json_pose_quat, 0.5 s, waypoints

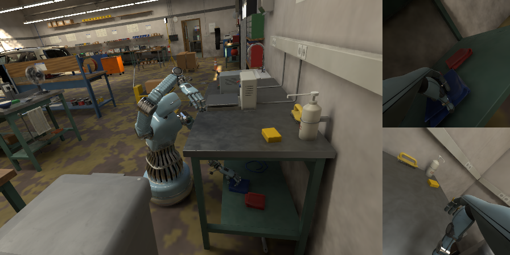R 527 95 1009, 0 0 -100, 100 0 0, 108, tips 16 23 126, 25 155 127, 7 155 127, -11 156 122, -28 156 103. L 570 324 272, -2 -1 -100, -84 -54 2, 41, tips 16 -60 128, 25 -118 127, 6 -119 127, -11 -119 122, -28 -122 106. Camera 1452 -526 1417, -77 46 -44, 56 82 -12
{"right": {"position": [0.527, 0.095, 1.009], "rotation": [0.000, -0.707, -0.707, 0.000], "gripper": 0.108, "thumb": [0.016, 0.023, 0.126], "index": [0.025, 0.155, 0.127], "middle": [0.007, 0.155, 0.127], "ring": [-0.011, 0.156, 0.122], "little": [-0.028, 0.156, 0.103]}, "left": {"position": [0.570, 0.324, 0.272], "rotation": [0.008, 0.878, -0.478, -0.007], "gripper": 0.041, "thumb": [0.016, -0.060, 0.128], "index": [0.025, -0.118, 0.127], "middle": [0.006, -0.119, 0.127], "ring": [-0.011, -0.119, 0.122], "little": [-0.028, -0.122, 0.106]}}

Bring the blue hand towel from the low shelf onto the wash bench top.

{"right": {"position": [0.527, 0.094, 1.009]}, "left": {"position": [0.575, 0.327, 0.272], "rotation": [0.016, 0.878, -0.478, -0.012], "gripper": 0.027, "thumb": [0.016, -0.067, 0.126], "index": [0.025, -0.110, 0.127], "middle": [0.006, -0.111, 0.127], "ring": [-0.011, -0.111, 0.122], "little": [-0.028, -0.114, 0.106]}}
